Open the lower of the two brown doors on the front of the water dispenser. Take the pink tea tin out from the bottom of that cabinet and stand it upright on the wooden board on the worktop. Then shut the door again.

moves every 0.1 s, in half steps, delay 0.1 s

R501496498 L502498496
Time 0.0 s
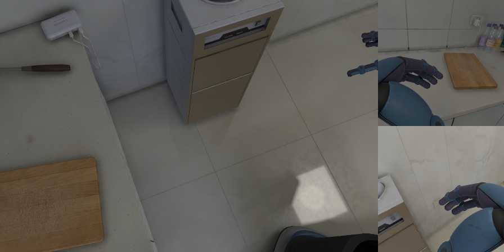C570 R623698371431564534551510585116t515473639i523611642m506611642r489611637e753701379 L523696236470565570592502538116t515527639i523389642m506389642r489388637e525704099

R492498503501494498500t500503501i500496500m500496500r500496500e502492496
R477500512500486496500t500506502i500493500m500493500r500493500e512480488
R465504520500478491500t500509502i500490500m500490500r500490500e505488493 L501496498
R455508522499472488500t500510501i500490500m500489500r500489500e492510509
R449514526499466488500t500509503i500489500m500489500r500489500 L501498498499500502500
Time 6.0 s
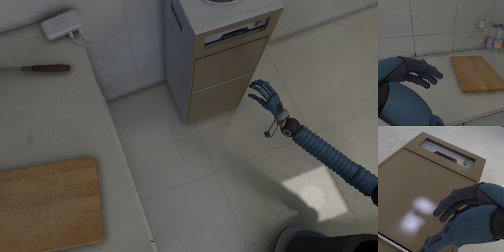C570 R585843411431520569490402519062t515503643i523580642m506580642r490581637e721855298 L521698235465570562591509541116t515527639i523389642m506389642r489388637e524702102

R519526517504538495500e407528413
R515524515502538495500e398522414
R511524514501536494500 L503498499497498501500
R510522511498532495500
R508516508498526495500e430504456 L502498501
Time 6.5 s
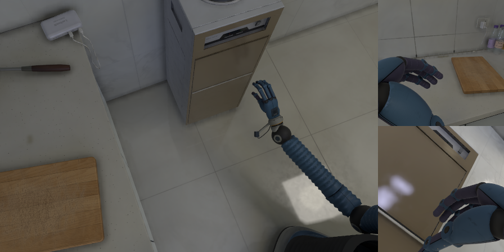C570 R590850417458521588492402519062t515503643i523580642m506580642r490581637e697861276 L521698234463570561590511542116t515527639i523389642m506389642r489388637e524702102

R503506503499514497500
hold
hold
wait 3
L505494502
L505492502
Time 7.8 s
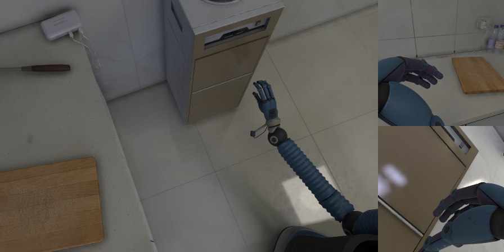C570 R591852418466522591492402521062t515503643i523580642m506580642r490581637e688862270 L521698235463570561590511542116t515527639i523389642m506389642r489388637e524701103

R486500537
R479500548498500499500
R481500548496500498500
R484502547
R483506543
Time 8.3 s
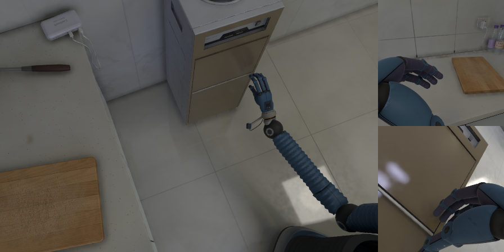C570 R587853428467524591491403523062t515503643i523580642m506580642r490581637e682861277 L521698235463570561590511542116t515527639i523389642m506389642r489388637e524701103

R487510534
R493512521
R496520518490500498500
R497524516481502494500i501503502
R497520512477502492500i501504502e451498472
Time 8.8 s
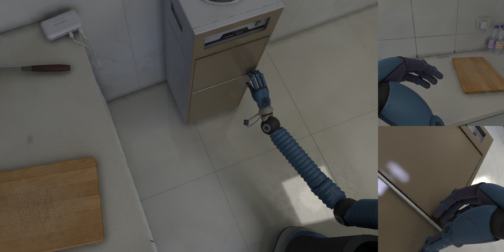C570 R585855432467524591492403523059t515503643i523577640m506579641r490581637e681861283 L521698234463570561590511542116t515527639i523389642m506389642r489388637e524701102

R498516510478500490500i501506503m500503502e453498473
R499510513484500493500i501506503e462496483
Ri501505503m500503503e469496495
Ri501505503
hold
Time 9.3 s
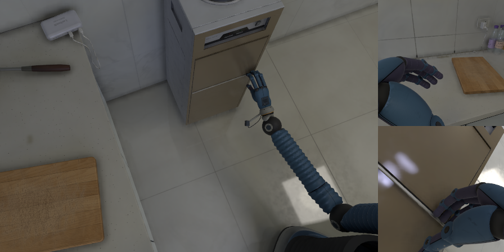C570 R585857431468534588489406532061t515503643i523579641m506580641r490581637e676861278 L521698234463570561590511542116t515527639i523389642m506389642r489388637e524701103

hold
Re484498511
Re498500519
Ri501505502e507500525
Re508498527
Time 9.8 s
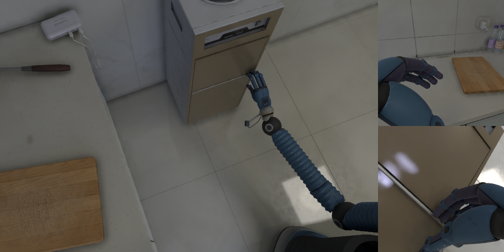C570 R585858431468534588489406532062t515503643i523580642m506581642r490581637e678861279 L521698234463570561590511542116t515527639i523389642m506389642r489388637e524701103

Rm500501502e509496528
Re512496532
Rm501501502e515496535
Re516496538
Ri502506502e519494541
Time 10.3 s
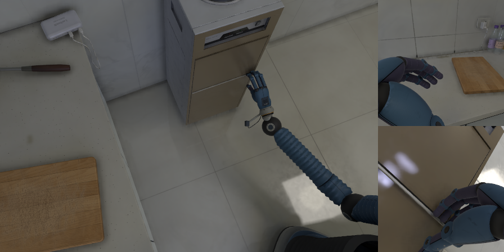C570 R585858431468534588489406532062t515503643i523579642m506581642r490581637e689860288 L521698234463570561590511542116t515527639i523389642m506389642r489388637e524701103

Rm500501502e522492545
Rm500500502e524488550
Re526486555
Re528482560
R497510516489500495500e520486544
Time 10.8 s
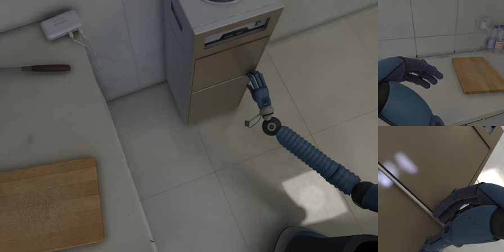C570 R585857431468534588489406532061t515503643i523579642m506580642r490581637e701857300 L521698234463570561590511542116t515527639i523389642m506389642r489388637e524701103

R499514506480500491500e497500501
R502518501472500490500i501507502
R502518501470500489500e472512464
R502518501472498490500i501501502m500494501e487506485
R503518499475498491500i501498501m500491500e496502498
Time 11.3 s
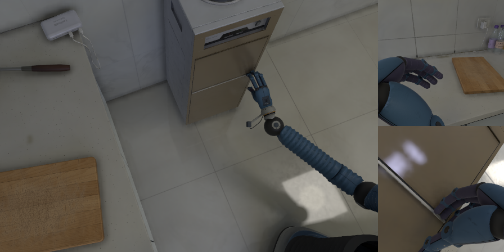C570 R586858429470547583484412544069t515503643i523587643m506588643r490581637e703857300 L521698234463570561590511542116t515527639i523389642m506389642r489388637e524701103

R503518499482500492500i501495501m500488500
R502518501484500493500i500492500m499484499
R500516500485500495500i500489499m499481498
R502516501485500495500i500487499m499479498
R502518501485500494500i499486499m499477497
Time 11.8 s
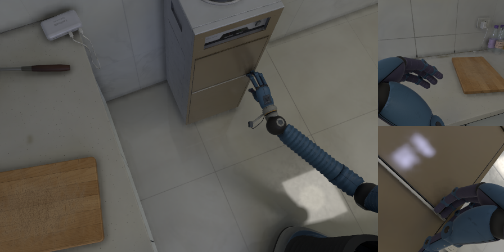C570 R587858427472555579482417552072t515503643i524589643m506592644r490581637e703858299 L521698234463570561590511542116t515527639i523389642m506389642r489388637e524701103

R503518499487500494500i499485499m499475496
R503520497486500496500i499483498m499473495
R503520497485500495500i499482498m500472494
R502520495485500494500i499480497m500470493
R503520493485500494500i498479497m499468492
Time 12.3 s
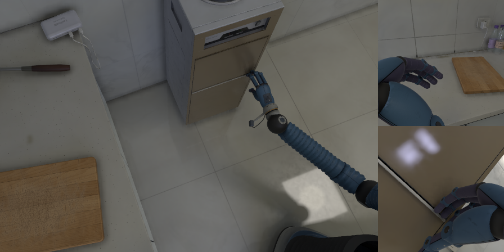C570 R587857427473560575480420556070t515503643i524587643m506590644r490581637e705857301 L521698234463570561590511542116t515527639i523389642m506389642r489388637e524701103

R503522493485500495500i498478497m499467492
R505524493485500495500i498478497m499467491
R504526495485500494500i498479497m500468491
R503530497485500494500i498480497m500468491
R502532495485502495500i498481497
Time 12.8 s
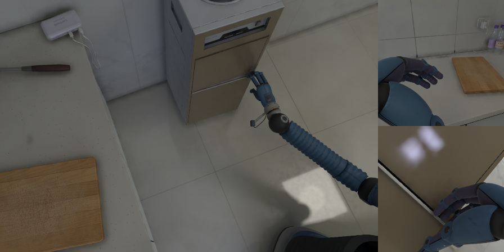C570 R587856426474563573478423559064t515503643i523581642m506583642r490581637e707856304 L521698234463570561590511542116t515527639i523389642m506389642r489388637e524701103

R501530492486508496500i498481497
R501530487489512495500
R502530481489512495500e475510472
R503530473488512497500
R503530464488516497500i498485499e474512465
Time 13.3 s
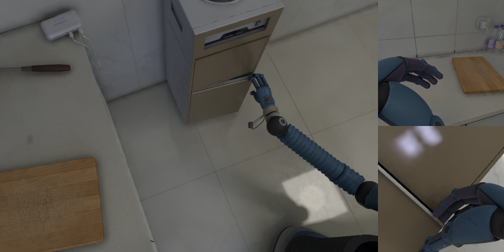C570 R588855422479564573483423562060t515503643i523577641m506579641r490581637e704857300 L521698234463570561590511542116t515527639i523389642m506389642r489388637e524701103

R502528455489522495500m500475493e482508477
R499526443488526497500i498487500e489502495
R496524435488528497500i498488499m500477494e490498507
R493526427488532497500i498490499e482500507
R490526423490532498500i499491499m500480495e470500509
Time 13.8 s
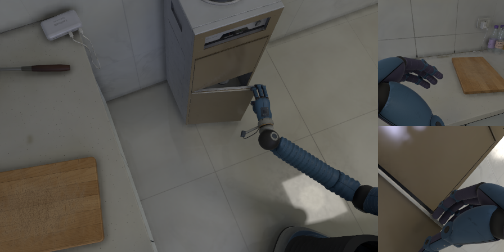C570 R588854408494565576497424565057t515503643i522575642m506576641r490581637e701858296 L521698234463570561590511542116t515527639i523389642m506389642r489388637e524701103

R486526428490530498500i499492499e458504497
R484526436490528498500i499493500m499481496e454502500
R483526444489524500500i499494500m499482496e459500508
R487526459489518500500i500495499m499482496e469498511
R496524479i500495499m500482496e483500504
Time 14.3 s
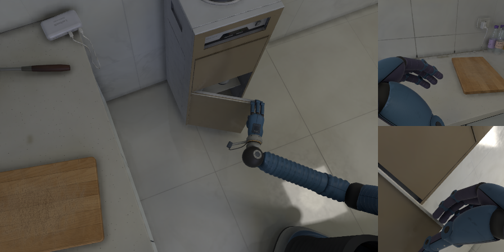C570 R585854392512565575512424564058t515503643i522576643m506577641r490581637e692858299 L521698234463570561590511542116t515527639i523389642m506389642r489388637e524701103

R501524494i500495499
Ri500495499
R504522500491500500500i500495499m500481497
R504512502t500498499i500497499m500483497r500502500
R504486502t500494499i500502500m499487498r500505500
R505462502491494500500t500491498i501508500m499493499r500509500
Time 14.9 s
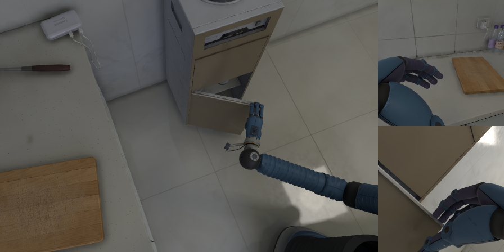C570 R584854389516566573514425565059t515503643i522576642m506577641r490582637e690858300 L521698234463570561590511542116t515527639i523389642m506389642r489388637e524701103

R515454506493484501500t500488498i501515501m499504501r500510500
R522462510495472502500t500489501i500516500m500521502r500511500
R526484509496466500500t500491500i500514500m501525502r500511500e591482536
R527500512496462500500t500487499i500512500m501524501r500511500
R527506518496462500500t500489498i500510500m500517500r500509500
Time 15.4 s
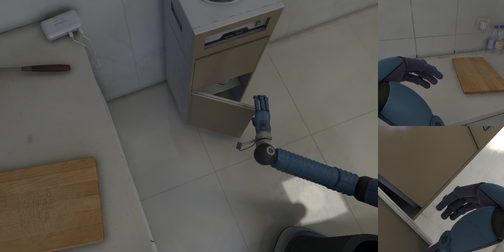C570 R587847391501570572499428570092t515488643i523597642m506592643r490598638e702856305 L521697234463570561590511542116t515527639i523389642m506389642r489388637e524701103

R526506526496462500500i500506500m500509499
R527508538494462499500
R527514547490464498500
R525518552486466496500
R518526549486468496500
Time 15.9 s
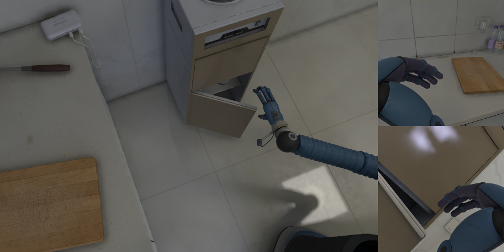C570 R593850400478574563474433570111t515478641i523605642m506605642r489605638e728845320 L521698235463570561590511542116t515527639i523389642m506389642r489388637e524701103

R504542535486472496500
R491554511489478495500
R483552479489484495500
R481540453491488496500e498504495
R486520433495492498500e496516479
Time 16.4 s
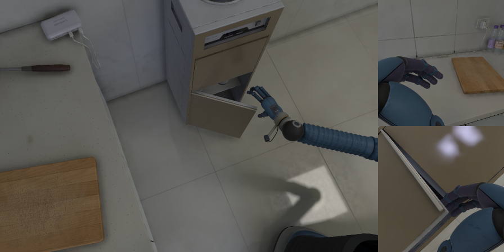C570 R591863403470582549457443570111t515478641i523605642m506605642r489605638e738834333 L521698235463570561590511542116t515527639i523389642m506389642r489388637e524701103

R489506421496496498500e496520470
R488500418e493522466
R484496417498498499500e487524464
R480498415e482528462
R472498414498500499500e472534459
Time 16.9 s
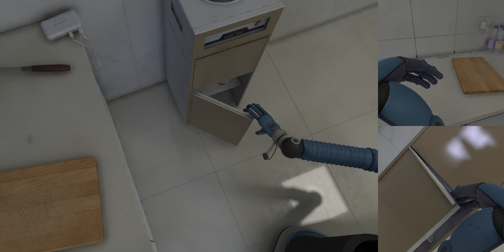C570 R587865381469584545454445570111t515478641i523605642m506605642r489605638e738838326 L521698235463570561590511542116t515527639i523389642m506389642r489388637e524701103

R464498417e461536459
R457498418e453536458
R451498422e447536457
R447496427e442534459
R444498434e438532462
